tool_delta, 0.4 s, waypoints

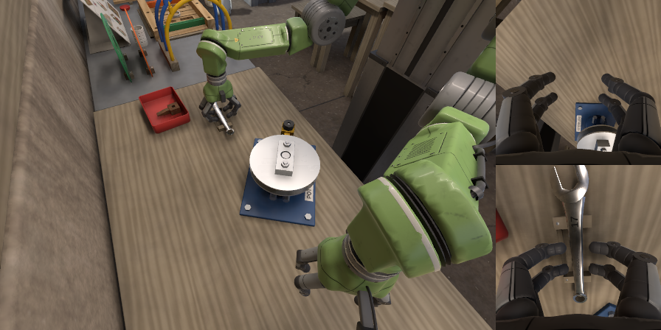R -98 604 664, -1 100 1, 92 1 40, 30, tips 18 -23 131, 18 22 130, -18 23 130, -18 -23 131. L 137 441 86, 0 100 0, -99 0 16, 69, tips 18 42 146, 18 -43 147, -18 -43 146, -18 43 146. Base. Camera 1416, 0 80 60, 100 0 0

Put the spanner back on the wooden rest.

R499500497500500500501t500500500i500500500m500500500r500500500 L500500500500500500501t500500500i500499500m500500500r500500500 B500500500
